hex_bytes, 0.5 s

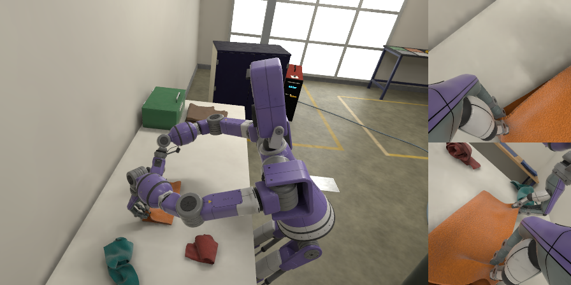R -203 952 1042, -9 100 -2, -9 -3 -100, 0, tips 16 38 125, 23 52 126, 2 48 125, -12 46 122. L -219 945 843, 56 83 -2, 83 -56 -4, 0, tips 16 -42 125, 22 -53 127, 3 -46 125, -13 -47 121. Base. Camera 991, 5 54 84, 100 -9 0

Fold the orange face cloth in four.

8117F88857EA82A7F4FFF8008008008008008008008008008008008008067AE8637C47FB7FFFFF800800800800800800800800800800800800800800800
